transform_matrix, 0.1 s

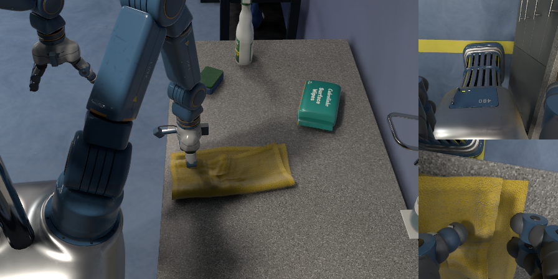R 288 -362 52, 4 0 -100, 100 0 4, 42, tips 0 -33 116, 15 31 118, -15 32 117. L 373 -64 260, 0 0 -100, 0 -100 0, 115, tips 0 72 116, 15 -71 117, -15 -71 117. Camera -643 -330 1036, 70 -6 -71, -10 -100 -1
right matrix: -0.002 0.999 0.035 0.288 1.000 0.002 0.001 -0.362 0.001 0.035 -0.999 0.052; gripper: 0.042; thumb: 0.000 -0.033 0.116; index: 0.015 0.031 0.118; middle: -0.015 0.032 0.117
left matrix: 1.000 -0.001 0.000 0.373 -0.001 -1.000 0.000 -0.064 0.000 0.000 -1.000 0.260; gripper: 0.115; thumb: 0.000 0.072 0.116; index: 0.015 -0.071 0.117; middle: -0.015 -0.071 0.117

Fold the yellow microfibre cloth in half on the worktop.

right matrix: -0.001 0.999 0.038 0.288 1.000 0.001 0.000 -0.362 0.000 0.038 -0.999 0.036
